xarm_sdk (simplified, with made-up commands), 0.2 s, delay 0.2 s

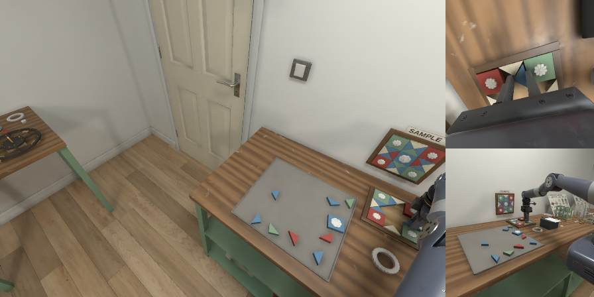R 744 -132 41, 3 -11 -99, -100 -3 -2, 27. Base. Camera 5 206 771, 55 46 -70, 65 -76 0
arm.set_servo_cartesian([744.2, -132.2, 40.6, -178.6, -6.6, -88.5])
arm.set_gripper_position(209)
base.move(0.0, 0.0, 0.0)

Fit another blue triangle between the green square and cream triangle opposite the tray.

arm.set_servo_cartesian([742.2, -137.3, 33.9, -178.6, -6.7, -88.5])
arm.set_gripper_position(171)
